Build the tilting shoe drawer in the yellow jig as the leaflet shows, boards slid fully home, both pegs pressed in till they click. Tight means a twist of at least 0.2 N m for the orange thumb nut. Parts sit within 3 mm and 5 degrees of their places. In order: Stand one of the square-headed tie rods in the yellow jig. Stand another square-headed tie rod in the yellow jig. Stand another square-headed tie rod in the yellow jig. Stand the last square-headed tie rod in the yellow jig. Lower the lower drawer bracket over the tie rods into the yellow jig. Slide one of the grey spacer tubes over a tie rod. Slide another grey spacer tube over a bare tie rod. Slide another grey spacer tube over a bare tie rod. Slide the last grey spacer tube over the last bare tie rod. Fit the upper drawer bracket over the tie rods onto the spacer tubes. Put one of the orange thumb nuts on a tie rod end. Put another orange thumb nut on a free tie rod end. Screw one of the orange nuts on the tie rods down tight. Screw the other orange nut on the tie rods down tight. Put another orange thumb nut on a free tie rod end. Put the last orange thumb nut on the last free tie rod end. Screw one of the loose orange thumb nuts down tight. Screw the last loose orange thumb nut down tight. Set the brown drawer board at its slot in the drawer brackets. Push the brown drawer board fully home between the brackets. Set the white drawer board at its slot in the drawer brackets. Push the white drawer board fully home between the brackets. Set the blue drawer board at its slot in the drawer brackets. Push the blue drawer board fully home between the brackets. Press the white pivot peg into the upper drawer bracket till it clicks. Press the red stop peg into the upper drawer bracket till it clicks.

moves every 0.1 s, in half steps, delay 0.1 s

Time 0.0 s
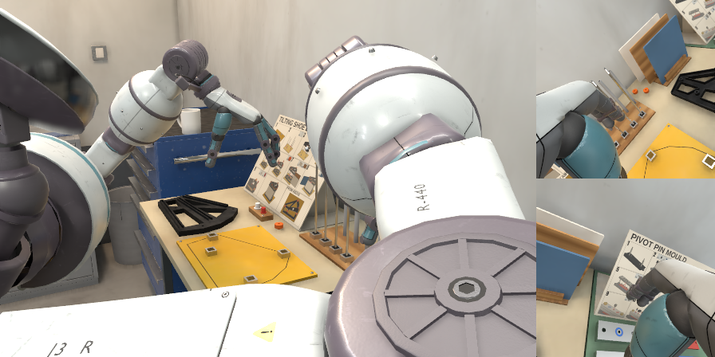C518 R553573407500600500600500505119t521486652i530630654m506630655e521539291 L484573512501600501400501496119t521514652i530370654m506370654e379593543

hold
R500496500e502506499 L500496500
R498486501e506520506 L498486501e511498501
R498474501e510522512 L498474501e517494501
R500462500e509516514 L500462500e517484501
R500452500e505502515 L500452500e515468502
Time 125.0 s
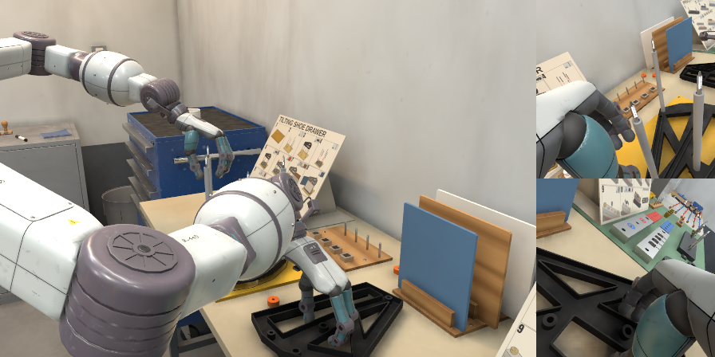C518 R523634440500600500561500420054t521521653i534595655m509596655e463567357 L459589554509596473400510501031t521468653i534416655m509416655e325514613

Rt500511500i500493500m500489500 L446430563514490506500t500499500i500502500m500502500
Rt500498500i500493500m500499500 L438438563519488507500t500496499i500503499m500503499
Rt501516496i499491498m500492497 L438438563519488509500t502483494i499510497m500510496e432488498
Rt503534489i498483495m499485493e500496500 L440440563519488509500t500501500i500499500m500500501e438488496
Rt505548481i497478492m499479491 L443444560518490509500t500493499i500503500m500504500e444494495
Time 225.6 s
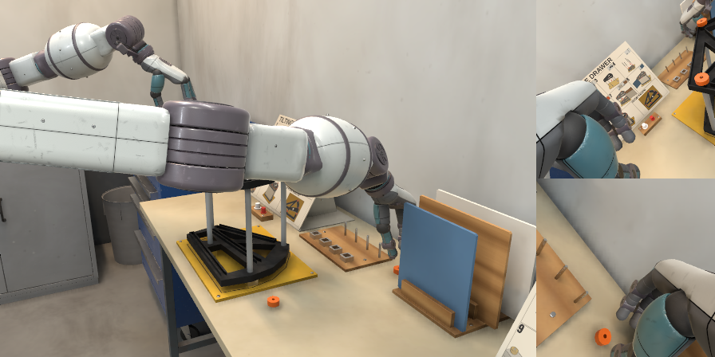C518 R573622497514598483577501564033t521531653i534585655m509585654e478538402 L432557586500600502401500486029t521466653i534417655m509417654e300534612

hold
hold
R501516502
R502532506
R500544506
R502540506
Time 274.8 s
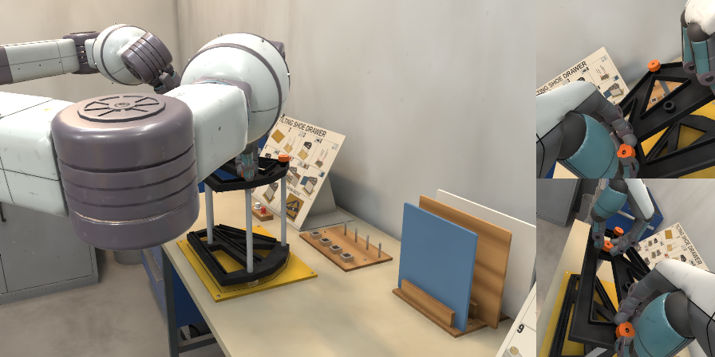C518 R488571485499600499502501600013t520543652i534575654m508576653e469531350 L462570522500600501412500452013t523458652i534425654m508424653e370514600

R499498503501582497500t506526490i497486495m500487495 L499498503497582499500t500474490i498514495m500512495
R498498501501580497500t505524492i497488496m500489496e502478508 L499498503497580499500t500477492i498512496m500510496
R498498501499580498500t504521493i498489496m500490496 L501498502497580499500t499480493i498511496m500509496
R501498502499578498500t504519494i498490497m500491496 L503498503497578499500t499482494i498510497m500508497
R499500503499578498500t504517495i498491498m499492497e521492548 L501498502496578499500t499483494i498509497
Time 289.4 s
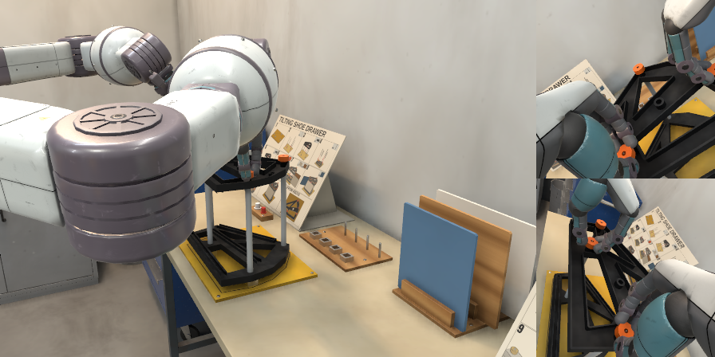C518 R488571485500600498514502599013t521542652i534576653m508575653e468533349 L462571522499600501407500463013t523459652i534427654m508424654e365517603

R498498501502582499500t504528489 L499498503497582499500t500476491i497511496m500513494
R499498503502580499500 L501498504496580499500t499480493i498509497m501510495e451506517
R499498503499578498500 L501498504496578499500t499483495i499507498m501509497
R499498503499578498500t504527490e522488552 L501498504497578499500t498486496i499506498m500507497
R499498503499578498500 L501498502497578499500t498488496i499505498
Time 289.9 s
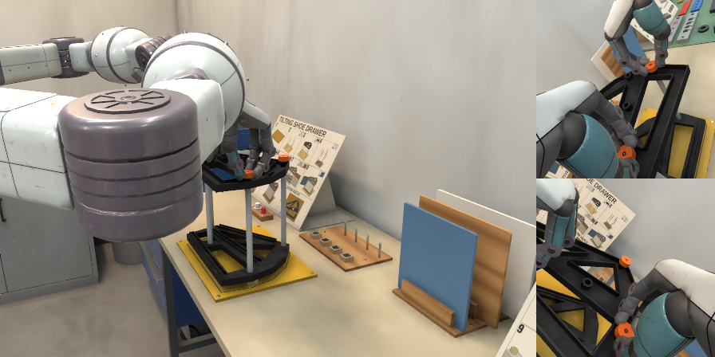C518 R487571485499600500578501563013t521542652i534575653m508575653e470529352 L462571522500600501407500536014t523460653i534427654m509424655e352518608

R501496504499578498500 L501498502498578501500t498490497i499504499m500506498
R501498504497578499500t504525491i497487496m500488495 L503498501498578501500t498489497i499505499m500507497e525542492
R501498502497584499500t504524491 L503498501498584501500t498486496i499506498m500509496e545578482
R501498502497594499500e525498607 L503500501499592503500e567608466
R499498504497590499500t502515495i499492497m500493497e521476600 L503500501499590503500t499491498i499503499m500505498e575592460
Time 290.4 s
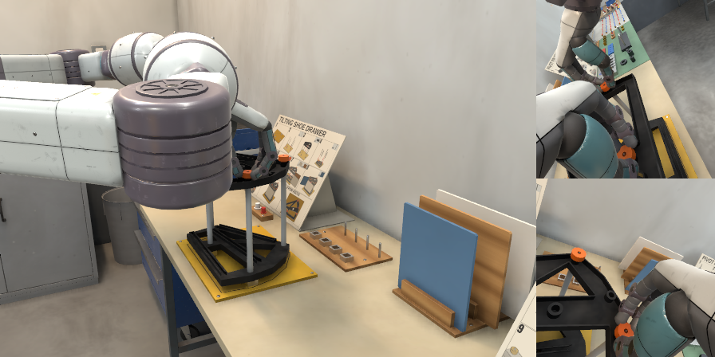C518 R487571485499600501600501498014t521542652i533576654m509575654e475529369 L462571523501600501451500587014t522460653i534427654m509424654e355527607

R501498504496566499500t500503499i500498499m500499499e514450573 L503500501499568503500t500499500i499500500m500501500
R500496500496540499500t499500500i500501500m499500500e507442544 L500498500501540502500t500501500i500499500m500499500
Rt500499500m499500500 L497498499500518500500i500499500m500499500
Ri500501500m500501500 L499500498500506500500t500501500i500499500m500499500
Rt501500500i500501500 L500500500t500501500i500499500m500498500
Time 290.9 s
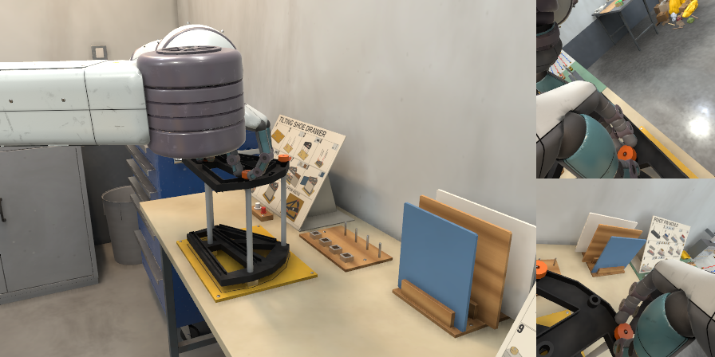C518 R487570486500600499591500458018t520539652i534578654m508576654e478520384 L462571523501600500490500600018t522462653i534425654m509422655e367539601

Rt501498500i500503500m500503500 Lt500504500i500496500m500495500
Ri500503500 Li500496500m500495500
Rm500502500
R500500500t500498500m501502500 Li500497500m500499500
R502502499t500498500 Lt499500500
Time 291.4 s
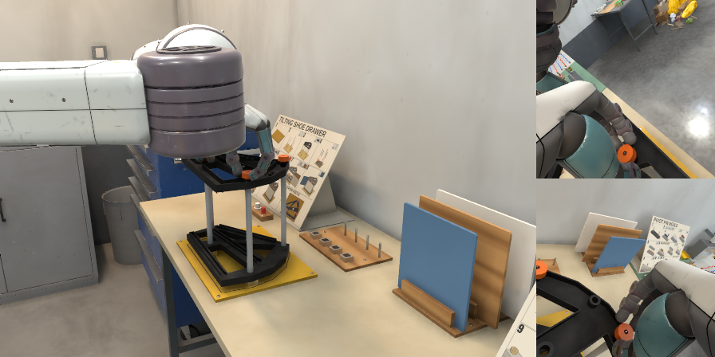C518 R487570486500600499591500458023t521537652i534581654m508580654e478520384 L462571523501600500490500600026t522466653i534420655m509417655e367539601

Rm501502500 Lm500501500
Rt500498501
hold
hold
R498496501500490500500e498474488 L500498500500488500500
R498494501502474499500i500501500e494454475 L500494500500472500500
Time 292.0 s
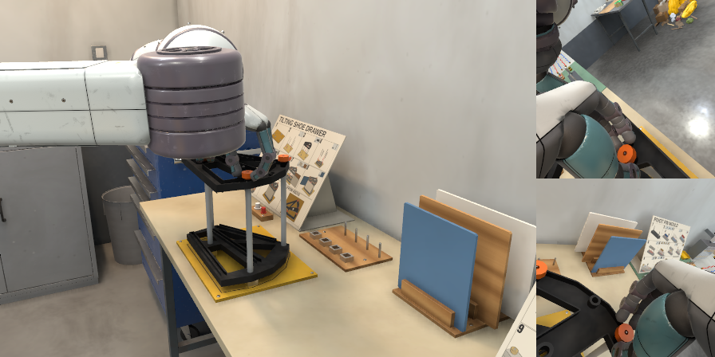C518 R488571486500600499591500458027t521534653i534581654m509582654e478520384 L462571523501600500490500600027t522466653i534419654m509418655e367539601

R499492498502446499500 L497494499500444500500
R497496499500422500500e484482415 L497496499500422500500e438472530
R499498496500410500500e479512400 L497498497500410500500
R499496496503410501500 L499496498499410498500
R501502496503412501500 L499502498499414498500
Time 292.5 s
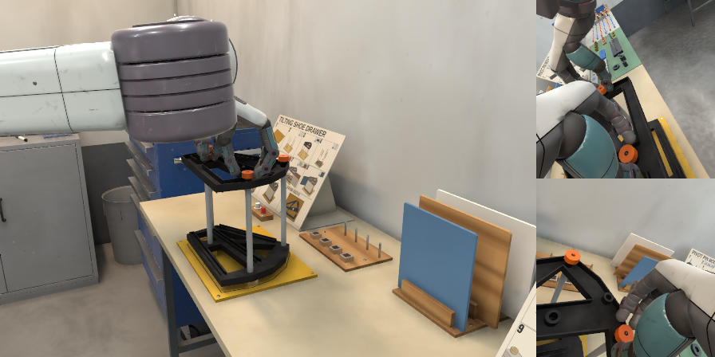C518 R487570486500600498600500498028t521534653i534582654m509582654e475514370 L462570523500600501451499587027t521466653i534419654m509418655e357534606

R504500499503414501500e471512413 L502500499501416497500e474464512
R502500499503418501500 L499500498501418497500
R501498497503420501500 L499498498501420497500
R501500497503420501500e479512452 L499502498499420498500
R504500499503420501500 L502500499502420499500
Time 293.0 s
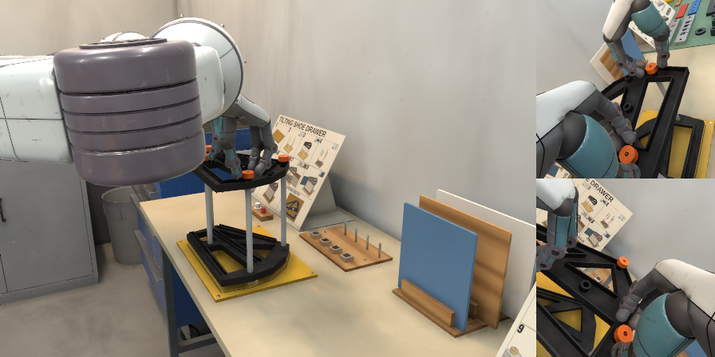C518 R487570485501600498571501571028t521534653i534582654m509582654e470518352 L462569522500600500403500526027t521466653i534419654m509418655e352528608

R504500499503420503500 L502500499502420499500
R504502499503420503500 L501502497502420499500e569492472
R504500499503420501500e505516509 L501500497502420499500
R503500501503420501500e512538526 L501500497503420501500
R503498501501414502500e519572548 L502500499503414501500
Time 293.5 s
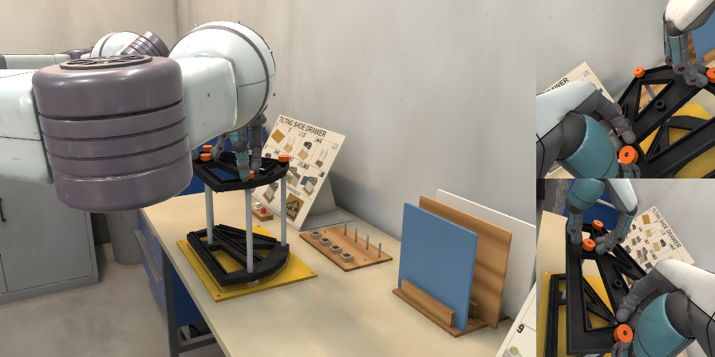C518 R487570485501600499510501600028t521534653i534582654m509582654e468522348 L462569522501600499409500458027t521466653i534419654m509418655e365527603

R501504502499406503500e523606574 L502504499503408503500
R503504501499412503500t500503500i500499500m500498500e522588583 L504502499503412503500t500497500i500502500m501503500e589484443
R503506501499434503500t500505500i500497500m500496500 L504504499505434503500t500495500i500505500m501505500e564456457
R500506500499466503500t500505500m500496500 L500502500504466501500m500505500e534440475
R496502499498498501500t500504500i500497500m500496500 L496502499503498501500t500496500i500504500m500504500e505438494
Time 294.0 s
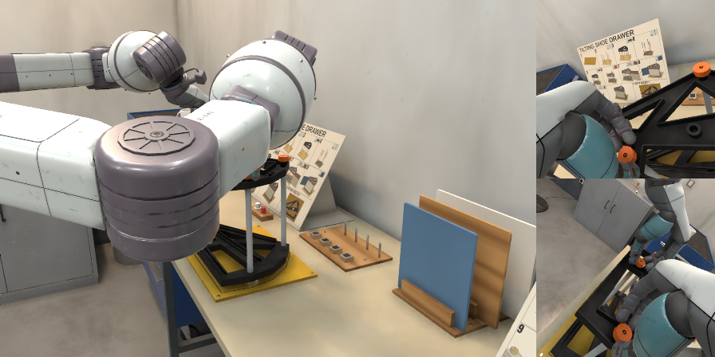C518 R488571485500600500443500582024t521536653i534581654m509580654e472539362 L463570522501600499457499410022t522464653i534421655m509421655e385524592

R496498499500528500500i500497500m500497500 L496498499501528502500t501491498i499503499m499504498e472448519
R498498501500562500500t500499500i500497500m500501500e483478447 L496498501500562500500t502479493i498508497m499510495
R498500501500584500500t501505499i499500500m500498499 L498500501500584500500t503471489i498512495m499515493
R496500499500592500500t502517495i499495498m499493497 L497500503500592500500t501473490
R496500499502588499500t504528490i498489496m499487495e482474449 L497498503497590499500t500473489i498512495m499515493
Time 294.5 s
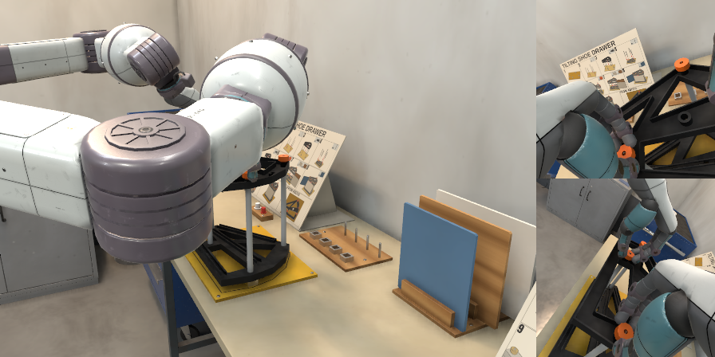C518 R488571485500600499471501596019t521538653i534577654m509578654e470536355 L462571521500600500432500427014t524458652i533425654m508423654e377514596

R498498501501586497500t504531487i498486495m499484493 L499498503497588499500
R499498503501584497500t504530488e493466479 L499498503497584499500i498512496
R499498503501582497500i498486495 L499498503497582499500
R499498503502580499500 L499498504497580499500
R499500503502580499500t503528489i498487496 L501498504497580499500t498475490i498511496m501514494
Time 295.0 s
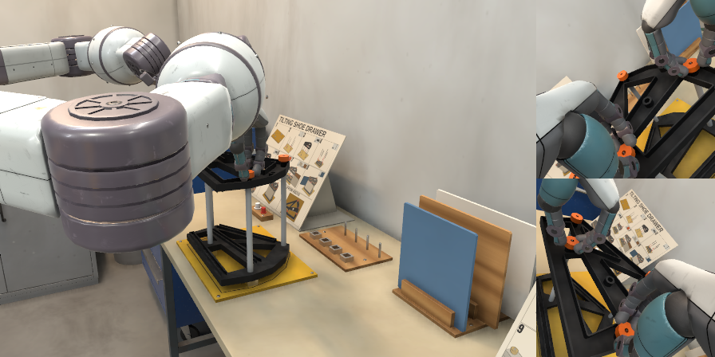C518 R487571485500600499542501591014t521543652i534577654m509576654e468529348 L462571522500600501400500492012t524458652i534425653m508424654e357517606

R501498502499580498500t503526490i498488496m499486494e519492542 L501498502496578499500t498477491m501513494e466506513
R501500502499578498500t502524492i498489497m499487495 L501498502496578501500t497478492i498510497m500512495
R499498503499578498500t502523492i498490497m499488495 L501498504498578501500t497479492i498509497
R501498502497578499500t502521492e526494578 L503498501498578501500
R501498502497578499500t502519494i498492497m500490496 L504498501498578501500t498480493i498508497m500512495e530546489
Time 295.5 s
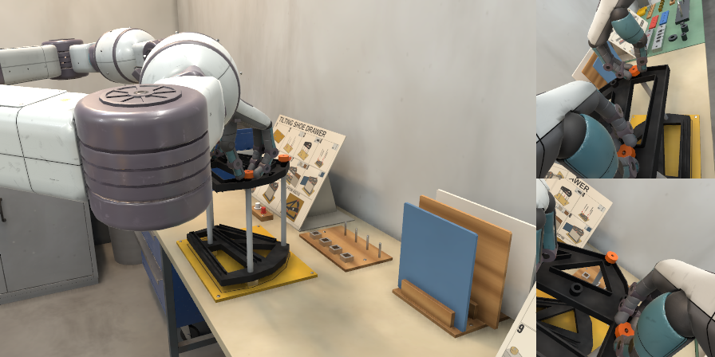C518 R487571485499600501590500544014t521542653i534576654m509576654e472529358 L461571523500600501417500555013t523458652i534426653m508423654e351520608

R501498504497584499500t501517494m500491496 L503498501498584501500e550584478
R501500504497594499500e525504607 L501500502498594501500t497480493e569612466
R499500504497586499500t501510497i499496499m500495498e521480600 L501500502498588501500t498489497i499504499m500506498
R501498502497564499500t500501500i500499500m500499500e513450569 L502500499499564503500t500499500i500501500m500501500e557544469
R500494500497532499500t501500500i500501500m500501500e506432532 L502496499501532502500t501500500i500499500m500499500
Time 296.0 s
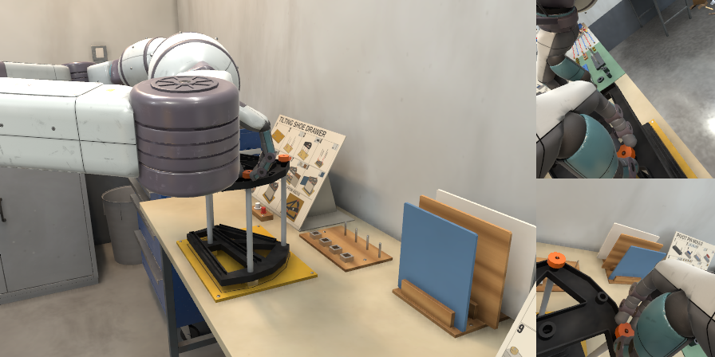C518 R487571486500600501596501474015t521541653i533576654m509576654e477528379 L462571523501600500474500597014t522459652i533426653m508423654e362537603

R499496496497500499500i500501500e499436503 L499496496501500502500t500500499
R499492498498468501500t501500500i500502500m500501500e493446471 L499492498500468500500t500500499i500499500m500499500
R499494498498436501500m500501500e487468433 L497496499500436500500t500500499i500499500m500499500e450480526
R499496498501416502500t500497499i500504500m500504500 L498496501502416499500t500502500i500496500m500497500e435464533
R499498496503408501500i500503500m500504500e476518396 L497498497500410500500
